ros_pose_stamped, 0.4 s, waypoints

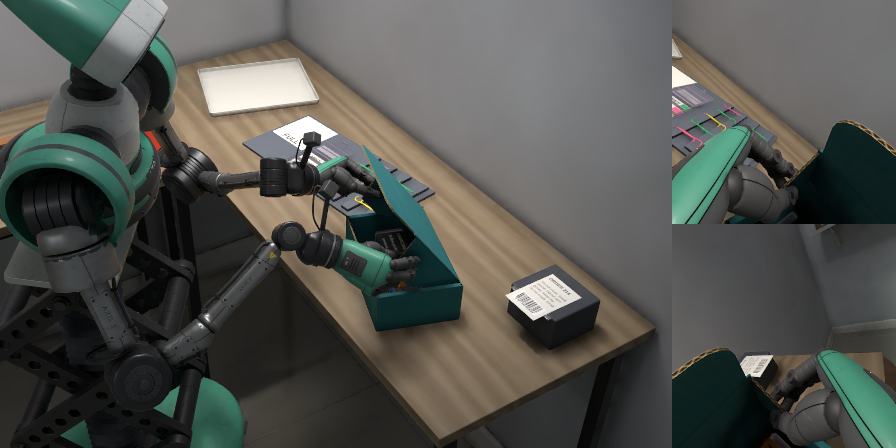R 581 -90 151, 68 55 -47, 63 -78 0, 2, tips 15 36 124, 25 55 127, 7 52 126, -10 43 56, -22 42 51. L 527 134 149, 88 -12 -47, -12 -99 3, 1, tips 15 -36 124, 25 -53 126, 6 -51 123, -10 -43 56, -22 -42 51. Base. Camera 476 -1253 1120, -1 80 -61, 100 2 0
right_pose: {position: {x: 0.5808, y: -0.0903, z: 0.1512}, orientation: {x: -0.809, y: -0.288, z: -0.484, w: 0.171}}
right_gripper: {position: 0.0019}
right_thumb: {thumb_x: 0.0147, thumb_y: 0.0365, thumb_z: 0.1244}
right_index: {index_x: 0.0246, index_y: 0.0546, index_z: 0.1267}
right_middle: {middle_x: 0.0065, middle_y: 0.0521, middle_z: 0.1257}
right_ring: {ring_x: -0.0100, ring_y: 0.0427, ring_z: 0.0563}
right_little: {little_x: -0.0215, little_y: 0.0416, little_z: 0.0513}
left_pose: {position: {x: 0.5268, y: 0.1339, z: 0.1487}, orientation: {x: 0.855, y: -0.043, z: 0.515, w: 0.042}}
left_gripper: {position: 0.0013}
left_thumb: {thumb_x: 0.0146, thumb_y: -0.0355, thumb_z: 0.1244}
left_index: {index_x: 0.0253, index_y: -0.0526, index_z: 0.1263}
left_middle: {middle_x: 0.0061, middle_y: -0.0511, middle_z: 0.1234}
left_ring: {ring_x: -0.0103, ring_y: -0.0428, ring_z: 0.0562}
left_little: {little_x: -0.0218, little_y: -0.0416, little_z: 0.0512}
base: {forward: 0.0000, left: 0.0000, turn_left: 0.000}

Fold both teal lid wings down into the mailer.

right_pose: {position: {x: 0.5679, y: -0.0924, z: 0.1050}, orientation: {x: -0.789, y: -0.308, z: -0.493, w: 0.197}}
right_gripper: {position: 0.0000}
right_thumb: {thumb_x: 0.0154, thumb_y: 0.0432, thumb_z: 0.1223}
right_index: {index_x: 0.0228, index_y: 0.0481, index_z: 0.1245}
right_middle: {middle_x: 0.0061, middle_y: 0.0482, middle_z: 0.1238}
right_ring: {ring_x: -0.0105, ring_y: 0.0422, ring_z: 0.0565}
right_little: {little_x: -0.0210, little_y: 0.0415, little_z: 0.0517}
left_pose: {position: {x: 0.5157, y: 0.1263, z: 0.1033}, orientation: {x: 0.844, y: -0.076, z: 0.528, w: 0.061}}
left_gripper: {position: 0.0000}
left_thumb: {thumb_x: 0.0156, thumb_y: -0.0445, thumb_z: 0.1214}
left_index: {index_x: 0.0229, index_y: -0.0459, index_z: 0.1234}
left_middle: {middle_x: 0.0061, middle_y: -0.0511, middle_z: 0.1242}
left_ring: {ring_x: -0.0103, ring_y: -0.0428, ring_z: 0.0572}
left_little: {little_x: -0.0210, little_y: -0.0416, little_z: 0.0520}
base: {forward: 0.0003, left: 0.0001, turn_left: 0.000}
